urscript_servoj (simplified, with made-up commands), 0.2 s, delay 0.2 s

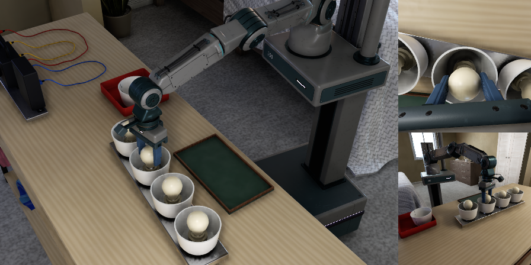R joints -25 76 -26 35 26 72 169, 749 223 108, 2 0 -100, 37 -93 0, 55. Torso joints 591. Camera 1050 1221 1087, -32 -69 -65, -91 42 0
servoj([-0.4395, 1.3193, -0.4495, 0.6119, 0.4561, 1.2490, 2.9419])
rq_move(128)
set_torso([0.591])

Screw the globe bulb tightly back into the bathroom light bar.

servoj([-0.4382, 1.3181, -0.4467, 0.6187, 0.4591, 1.2512, 2.9417])
rq_move(105)
